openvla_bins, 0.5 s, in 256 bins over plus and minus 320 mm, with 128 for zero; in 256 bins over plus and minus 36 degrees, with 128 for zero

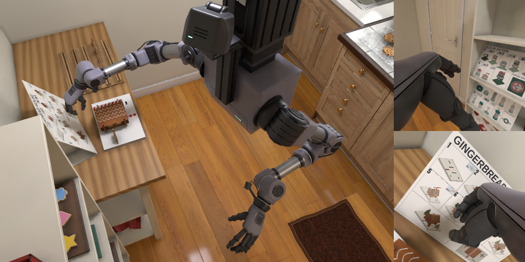R -572 -101 1591, -2 55 83, -79 50 -35, 24, tips 15 28 125, 22 66 126, 5 66 125, -11 40 66, -27 38 59. L 124 369 1189, -67 55 50, 6 -64 77, 96, tips 15 12 123, 26 -105 124, 5 -106 125, -16 -106 122, -40 -102 103. Base. Camera 1425, -1 -58 -81

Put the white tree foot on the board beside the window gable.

124 126 127 121 129 124 63 128 128 128 128 128 128 128 128 128 128 128 128 128 128 128 128 128 128 128 128 128 255 128 128 128 128 128 128 128 128 128 128 128 128 128 128 128 128 128 128
